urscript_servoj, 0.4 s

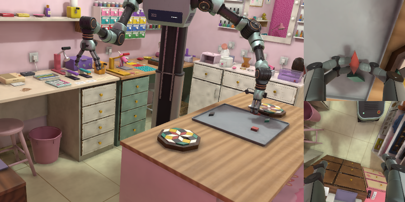R joints 29 7 85 7 -114 -91, 552 -282 242, 0 0 -100, 0 100 0, 126, tips 0 -75 146, 12 74 147, -12 74 147. L joints -36 61 69 77 -46 -37, 197 647 42, 0 1 -100, -98 21 0, 16, tips 0 18 129, 12 -15 131, -12 -15 131. Torso joints 931. Base. Camera 1933 637 629, -88 -33 -33, -37 92 8
servoj([0.5041, 0.1214, 1.4821, 0.1159, -1.9873, -1.5838]) # right
rq_move(0) # right
set_thumb([0.000, -0.075, 0.146]) # right
set_index([0.012, 0.074, 0.147]) # right
set_middle([-0.012, 0.074, 0.147]) # right
servoj([-0.6274, 1.0718, 1.2040, 1.3506, -0.8046, -0.6540]) # left
rq_move(222) # left
set_thumb([0.000, 0.018, 0.129]) # left
set_index([0.012, -0.015, 0.131]) # left
set_middle([-0.012, -0.015, 0.131]) # left
set_torso([0.931])
set_base([0.000, 0.000, 0.0000])

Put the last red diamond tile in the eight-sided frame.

servoj([-0.5483, 1.0897, 1.2883, 1.2722, -0.9116, -0.2919]) # left
rq_move(252) # left
set_thumb([0.000, 0.010, 0.125]) # left
set_index([0.012, -0.008, 0.127]) # left
set_middle([-0.012, -0.008, 0.127]) # left
set_base([0.000, 0.000, 0.0003])
